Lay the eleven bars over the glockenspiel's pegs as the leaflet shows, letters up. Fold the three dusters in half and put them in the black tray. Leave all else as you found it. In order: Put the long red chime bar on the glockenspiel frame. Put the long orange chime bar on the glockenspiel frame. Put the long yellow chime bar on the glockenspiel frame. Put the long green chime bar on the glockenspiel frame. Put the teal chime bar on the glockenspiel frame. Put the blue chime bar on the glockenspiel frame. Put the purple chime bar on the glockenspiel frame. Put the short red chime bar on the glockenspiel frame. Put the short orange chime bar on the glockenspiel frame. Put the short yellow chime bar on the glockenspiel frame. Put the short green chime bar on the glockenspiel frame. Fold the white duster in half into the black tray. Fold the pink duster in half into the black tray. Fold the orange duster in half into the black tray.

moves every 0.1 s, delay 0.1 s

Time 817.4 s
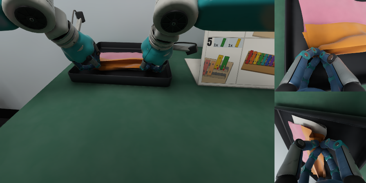C540 R508547338490581558423531444009t500488621i509500620m500510620r496500617e582497284 L463547342520581555572450548001t500503625i510500625m500489617r494500622e387500281 E504540

hold
R499499499 Lt500476483i466500475m500507496r525500481
R499499498t500516490i478500485 Lt500484489i475500484m500506500r517500489
R500498497t500511494i485500491m500485491r507500496 L500498498t500504496i497500495m500496504r498500498
R500497497t500501499i499500499m500499499r494500503 L500497496t500506498i500500498m500501506r496500501
R500497496t500490501i513500502m500512502r482500506 L499497496t500517499i509500497m500492505r487500501
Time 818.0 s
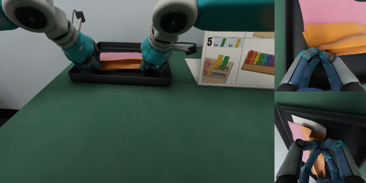C540 R508547338490581558423531444009t500488622i509500620m500510620r496500617e582497284 L463547342520581555572450548002t500504624i511500625m500489618r493500622e387500281 E504540

R499497496t500493502i511500503m500510503r483500507 L499497496t500511500i503500498m500498504r495500502
R499496495t500485502i519500503m500517503r478500505 L500497495t500515499i511500499m500491501r489500501
R499496495t500491501i511500502m500510502r488500502 L500496494t500511499i512500500m500489500r488500500
R500495494t500494500i507500500 L499495494t500509500i511500501r489500500
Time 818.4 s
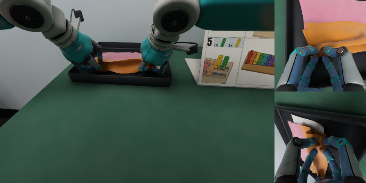C540 R508546336490581558423531444033t500476623i523500623m500523623r477500623e583497284 L462546340520581555572449548025t500520622i518500622m500482624r483500623e386500281 E504540

R500494493m500502500r498500500 L499494494t500504501
R499492493 L500492492i503500501
R499491492 L500491491
R499489490499500500500 L499489491
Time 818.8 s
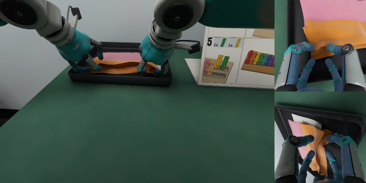C540 R508544334490581558423531444040t500473623i527500623m500526623r473500623e583497284 L462544338520581555572449548039t500527623i526500623m500474623r474500623e385499280 E504540

R499486489498500501500t500498500i502500500m500503500r498500500 L499486490498500500500t500503500i503500500m500497500r497500500
R499484488497500501500 L499483488497500500500
R499482488495500500500t500496500i504500500m500504500r496500500e501489504 L499482487496500501500t500504500i503500500m500496500r496500500
R499479487494500500500t500496500i504500500m500504500r496500500e501487505 L499480486494500501500t500503500i503500500m500496500r496500500
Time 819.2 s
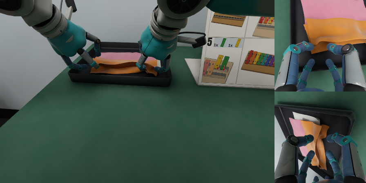C540 R507538329489583555423528443044t500471623i528500623m500529623r472500623e584493286 L462538333520582553572451549044t500529623i529500623m500472623r472500623e383495281 E504540

R498477486494500501500r496500500 L499478487493500500500t500503500i504500500m500496500r496500500
R498478486493500501500t500496500i504500500m500504500r495500500 L499477487493500500500t500504500i505500500m500495500r496500500
R499479488493500501500i504500500m500504500 L499479487493500501500r497500500
R499483489494500501500t500495500i505500500m500505500r495500500 L499482489494500501500t500505500i505500500m500495500r495500500
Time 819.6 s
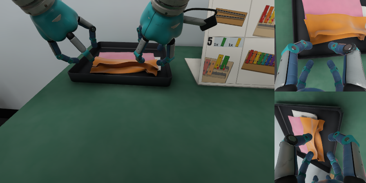C540 R506529323489588547423522440052t500467623i532500623m500533623r467500623e584488287 L461529327520587545572456554053t500533623i533500623m500467623r467500623e382490283 E504540

R499486491496500500500 L500486491495500500500
R499491495497500500500 L500492495
hold
R500499499500500500500
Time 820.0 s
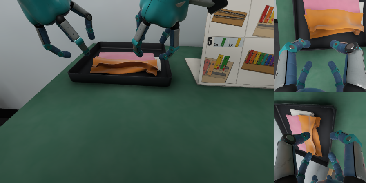C540 R506524320488590542423518439060t500463623i536500623m500536623r464500623e584487288 L461524324519590539572460556060t500537623i537500623m500464623r463500623e382487284 E504540

hold
R500499500t500499500i502500500m500502500r498500500 Lt500501500i501500500m500498500r499500500
R499499503 L501499502
R497499506500499499500 L503499506501501501500
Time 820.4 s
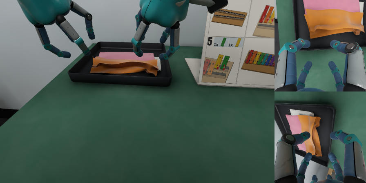C540 R506524321488590542423518439061t500463623i537500623m500537623r463500623e584487288 L461525324519590539572460556061t500537623i537500623m500463623r463500623e382487284 E504540

R495499510501499498500 L505499510501501502500i501500500r499500500
R493499513501499497500 L506499513501501502500
R492500517501497497500 L507500517502502503500
R491501520502497497500 L508500520503503503500
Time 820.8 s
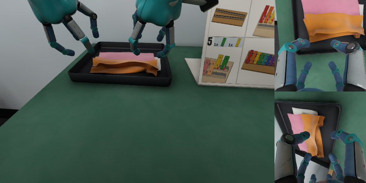C540 R504525325490590542424521438063t500462623i538500623m500538623r462500623e581485289 L463525329518590540574461555063t500538623i538500623m500462623r462500623e386487286 E504540

R491501522502497497500 L509501521503504504500
R491502523502497496500 L509503521503504504500
R492504522503496495500 L509504521503504504500
R493505522503496495500 L507505521503503504500
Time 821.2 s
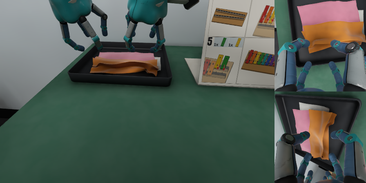C540 R500526335493590544428526435063t500462623i538500623m500538623r462500623e574483290 L467526338515589543579463549063t500538623i538500623m500462623r462500623e392487290 E504540

R496507521503496496500 L506507520504503504500
R498509520503497496500 L505510519503503504500
R500513518502498498500 L503513516502502502500
R500517514 L502517513
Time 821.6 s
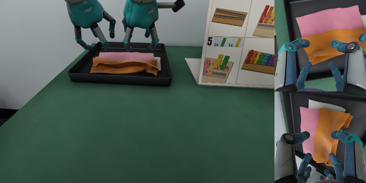C540 R498531345497588547435534432063t500462623i538500623m500538623r462500623e567483291 L470531348511588546584467544063t500538623i538500623m500462623r462500623e399488293 E504540

R501521509500500500500 L500521508
R501521504 L500520503
R501519500 L500518499
R500516497 L500515497
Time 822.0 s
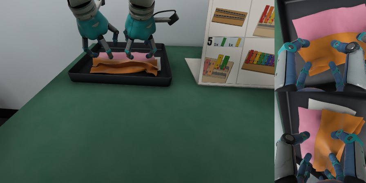C540 R499540349496588547435534432063t500462623i538500623m500538623r462500623e565487289 L470540351511588546584467543063t500538623i538500623m500462623r462500623e400492292 E504540

R499511496 L500511497
R500508497 L499508497
R500503498
hold
